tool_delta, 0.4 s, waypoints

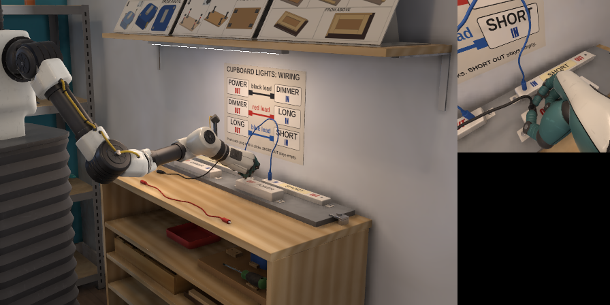R 57 494 1773, 17 72 67, 98 -2 -22, 3, tips 19 33 107, 18 56 109, 7 45 62, -10 43 56, -22 42 51. Base. Camera 568, 0 24 97, 100 0 0

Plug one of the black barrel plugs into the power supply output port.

R498499501501499501497t500505496i502492495m500499501r500500500l500500500 B500499500
